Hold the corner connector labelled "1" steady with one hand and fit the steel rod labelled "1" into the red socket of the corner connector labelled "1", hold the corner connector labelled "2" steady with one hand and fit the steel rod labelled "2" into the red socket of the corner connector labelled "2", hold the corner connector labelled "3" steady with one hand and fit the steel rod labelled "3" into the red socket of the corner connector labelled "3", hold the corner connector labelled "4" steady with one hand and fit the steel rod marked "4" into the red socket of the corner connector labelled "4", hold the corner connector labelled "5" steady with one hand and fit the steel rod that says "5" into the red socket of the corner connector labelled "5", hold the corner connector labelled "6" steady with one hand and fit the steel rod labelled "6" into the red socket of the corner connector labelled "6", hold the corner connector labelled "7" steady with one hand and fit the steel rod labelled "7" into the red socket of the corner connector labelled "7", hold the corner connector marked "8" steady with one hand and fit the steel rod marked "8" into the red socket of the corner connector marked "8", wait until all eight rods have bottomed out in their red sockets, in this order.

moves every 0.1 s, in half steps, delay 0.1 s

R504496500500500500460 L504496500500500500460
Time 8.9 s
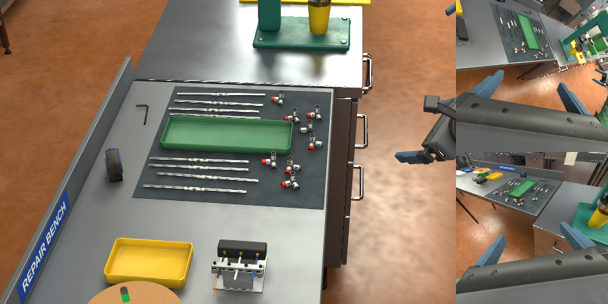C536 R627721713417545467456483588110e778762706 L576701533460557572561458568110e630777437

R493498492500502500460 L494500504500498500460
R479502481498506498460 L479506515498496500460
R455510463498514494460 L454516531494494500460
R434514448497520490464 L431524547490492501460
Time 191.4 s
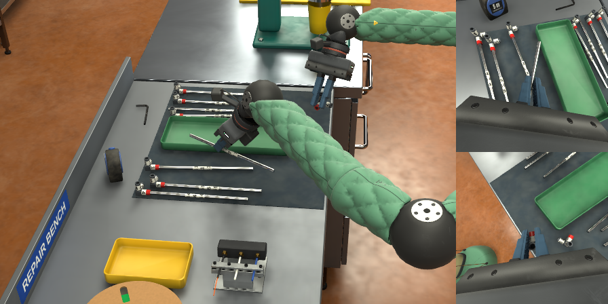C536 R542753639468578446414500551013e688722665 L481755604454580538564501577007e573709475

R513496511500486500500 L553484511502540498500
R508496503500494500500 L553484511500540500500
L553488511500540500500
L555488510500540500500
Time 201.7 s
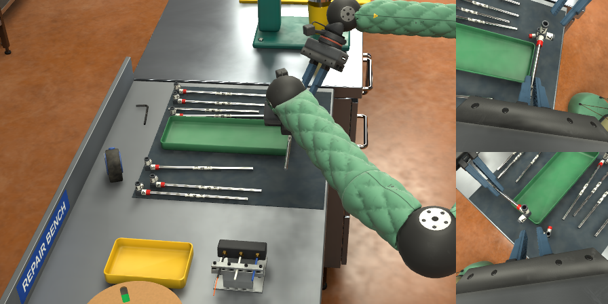C536 R535751650452578459435500576021e689719667 L523754615507581558599499489007e575709469

R471522512498540502500 L463488484500460500500
R471524512498540502500 L461490485498460500500
R473522516500538502500 L461490485498462502500
R477520514500532502500 L461492485498462502500
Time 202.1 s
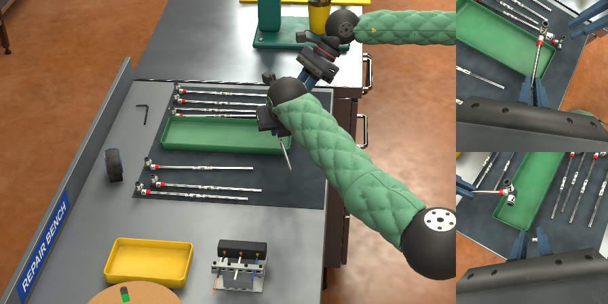C536 R527758653441577475462500592021e687720665 L513753612489581557598499521007e576707466

R483514511500526502500 L463494484500460500500
R492506505500516500500 L461498483500460500500
R500498502 L463498482498460500500
L463500482498460500500e491506523
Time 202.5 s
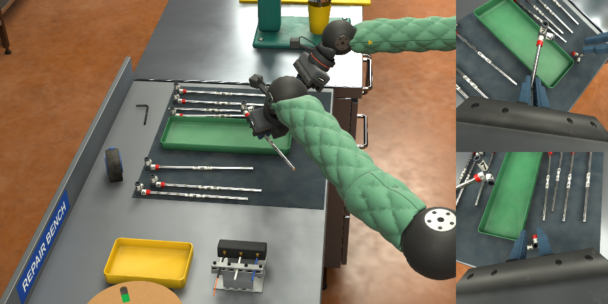C536 R523761655438577485476500597021e686719663 L505753609475581552590499545007e576707466

L463500482498460500500
L461502483500460502500
L463504480500460502500
L463506478498460500500
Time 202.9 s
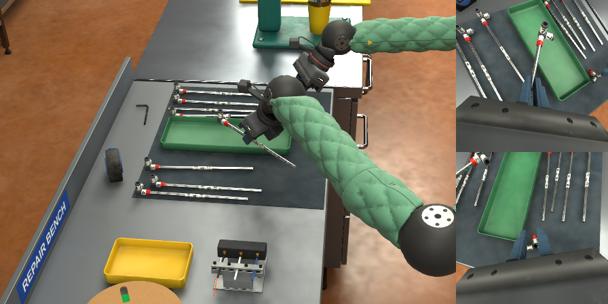C536 R523761655438577485477500597021e686719662 L496754605460582541571499571007e575707469

L463506480498460500500
L465508482498460500500
L465508480498460500500
L465508480498460500500
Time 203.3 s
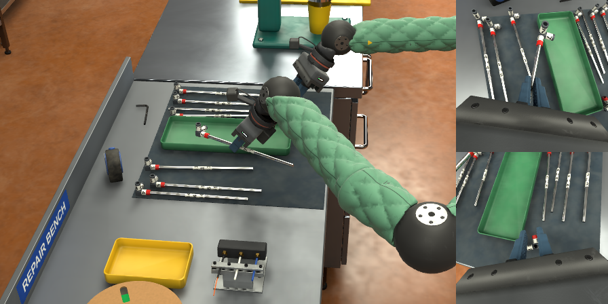C536 R523761655438577485477500597021e686719662 L487756601450582527548500588007e573710474

L467510480500462502500
L467512480500462502500
L466518478498462500500
L473532484498466500500
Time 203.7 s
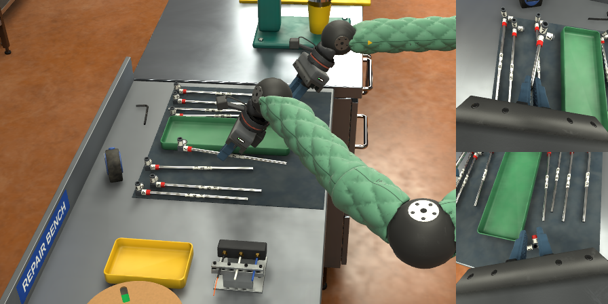C536 R523761655438577485477500597021e686719662 L479760597444582513522500598007e572712480

L479544487498474500500e491522545
L489550491500484500500
L498542496
L502528498
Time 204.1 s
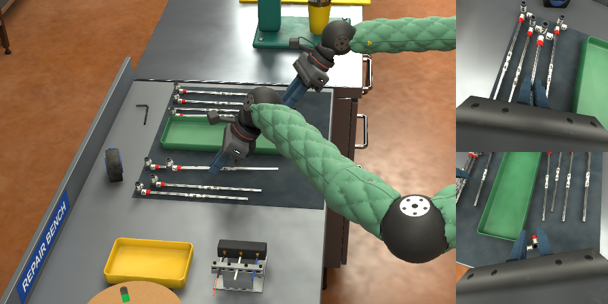C536 R523761655438577485477500597021e686719662 L475768595444582503507501600007e571714483

L504512500
L504498500
L504496500500500500514
L502494500500500500510
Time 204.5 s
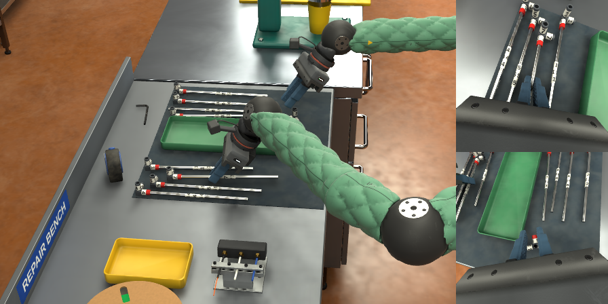C536 R523761655438577485477500597021e686719662 L475773595444582503506500600007e571716483

hold
hold
hold
hold
R504516498500502502500
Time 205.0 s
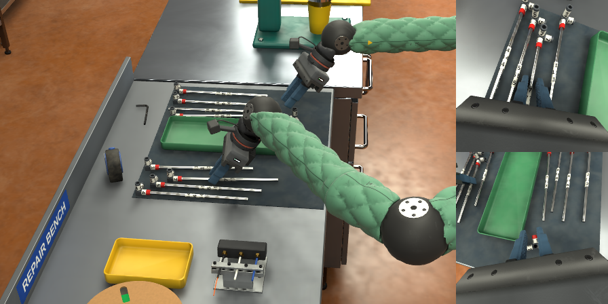C536 R523761655438577485477500597021e686719662 L475773595444583503506500600017e571716484

R504536498
R504550498
R504544500
R506528498
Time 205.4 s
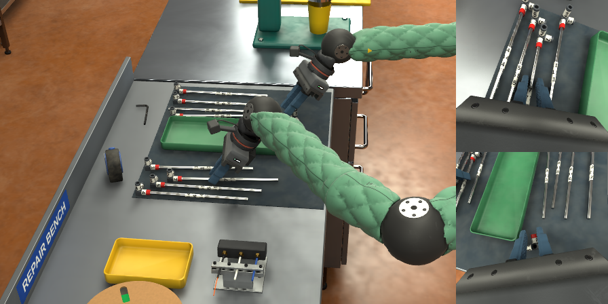C536 R523768655437577485477500597021e686723661 L475773595444583503506500600017e571716484

R506510498500500502480 L504492500
L504476500
L502456504500500502507
R506494500 L499434522
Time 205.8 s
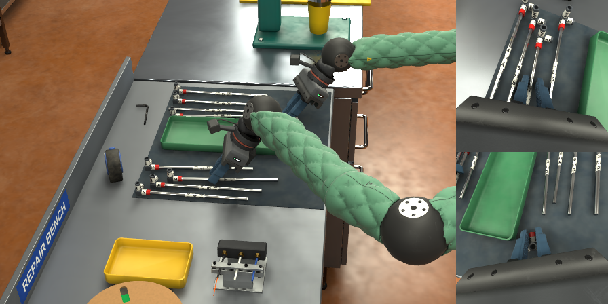C536 R523773655437576485477500597013e686725661 L475771595444582503506500600017e571715484

L497426546500502502500
L495434576500502502500
R504492500 L492450599500502504500
R504476500 L491464611500502504500
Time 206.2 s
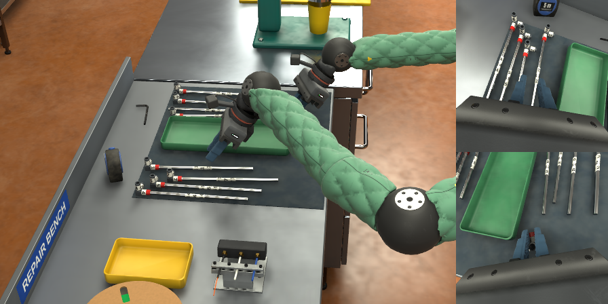C536 R523773655437576485477500597013e686725661 L474758606442582504507500600024e568715496

R508458499500498500500 L491474613500504504500
R514438493500488500500 L492482615500504506500e492510629
R521432491500480500500 L491492613
R529442488500470500500 L491500613500502506500
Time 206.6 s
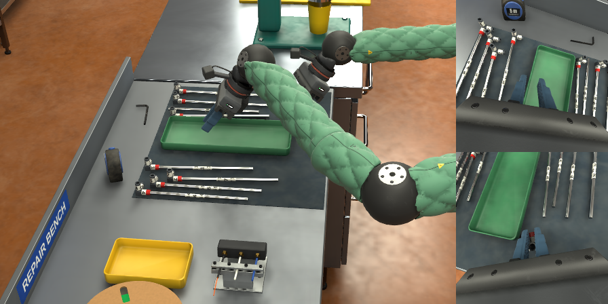C536 R524765655438576482472500596013e687721664 L471754630440580505509500600024e566716519

R535462486500464500500 L491508613502504506500
R535478486500462500500 L491518613502504506500
R537482486500460500500 L491522613500504504500
R537484486498460500500 L493526607500502506500
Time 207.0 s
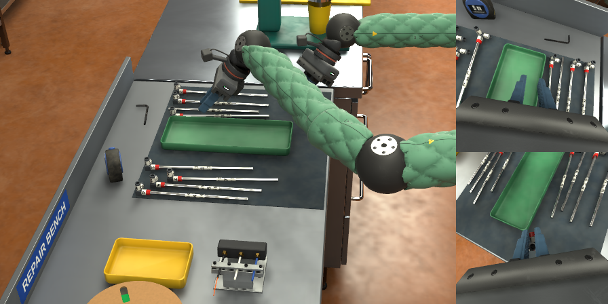C536 R530758652444576468450500586013e689721667 L468757653439579507512500599024e569718543

R539482487498460500500 L494524595500502506500
R537482486500460500500 L496516566
R537482486500462500500 L501506538
R539482485500462500500 L503502512
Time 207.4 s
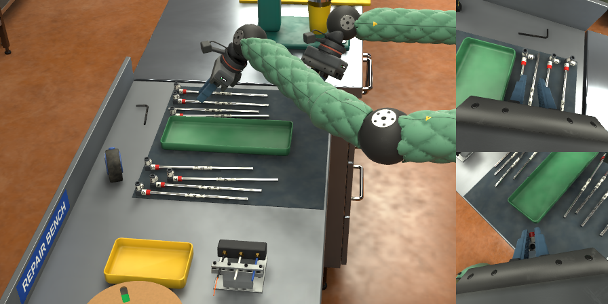C536 R537756650454576454430500571013e690722668 L467762670437577508513501599024e573719559

R539484487500462500500
R533486490500466500500 L502496498
R528488492500474500500
R518492497500486500500
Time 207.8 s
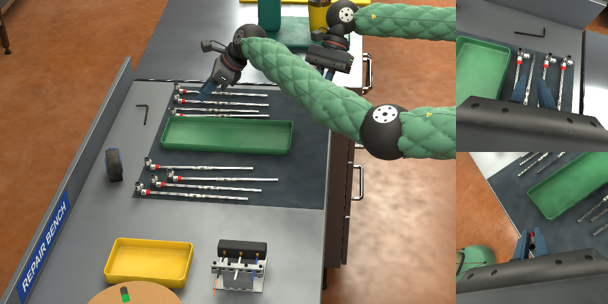C536 R544753647468576443413500549013e689720667 L466763672437577508513500599024e574719561

R510494499500494500500
L506494500
hold
L504496500
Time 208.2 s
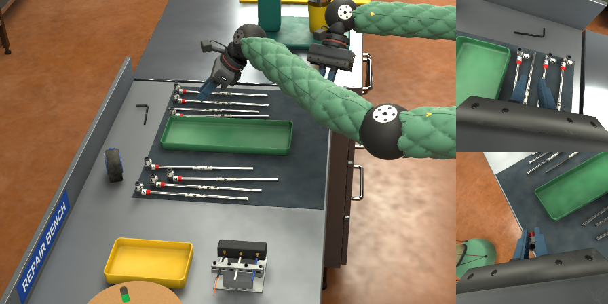C536 R545753647471576442410500544013e688720666 L467763672437577508513500599024e574719561

hold
L504498500500502500500
L504514498
L502532496
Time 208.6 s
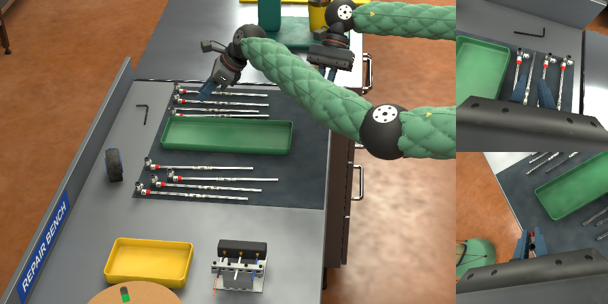C536 R545753647471576442410500545013e688720666 L467763672437577508513500599024e574719561

L502544496502500500500
L502542500
L504528498
L504510498
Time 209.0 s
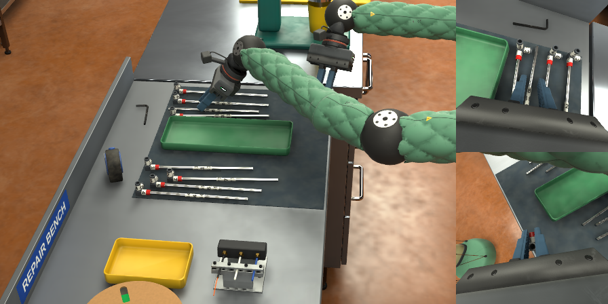C536 R545753647471576442410500545013e688720666 L466773672437577509514500599024e575723562

L504498498
hold
hold
L504498498500500500476
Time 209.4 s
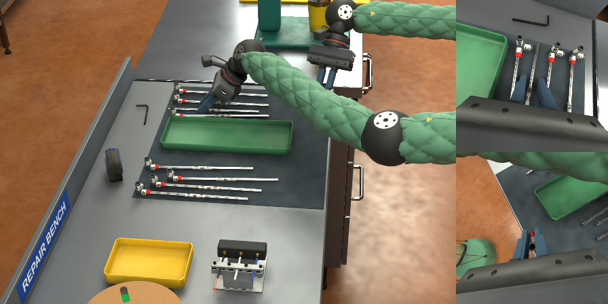C536 R545753647471576442410500545013e688720666 L466773672437577509514499599024e575723562

hold
hold
hold
hold
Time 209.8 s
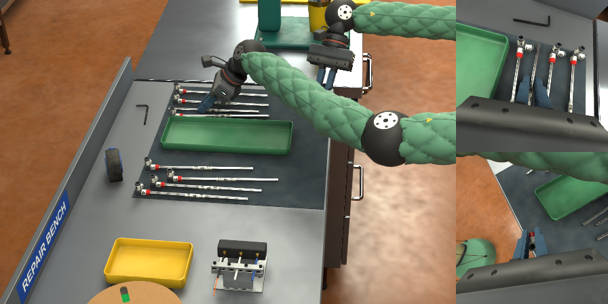C536 R545753647471576442410500545013e688720666 L466773671436577509514500599007e575723561

hold
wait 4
L502496502
L504480502500502500500
L506458500500504500500
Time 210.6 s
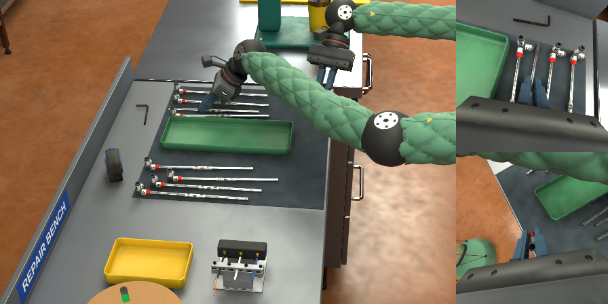C536 R545753647471576442410500545013e688720666 L466773671437577509514500599007e575723562

L513434489500510500500
L523422480500518500500
L534436470500528500500
R506496498 L542454465502534500500
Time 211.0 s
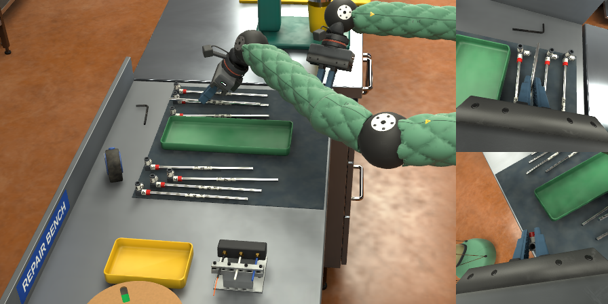C536 R545753647471576442410500545013e688720666 L468763670437577513520500598007e572720554

L546472463502538500500
L544478467500540498500
L546480467500542498500
L548480465500542498500
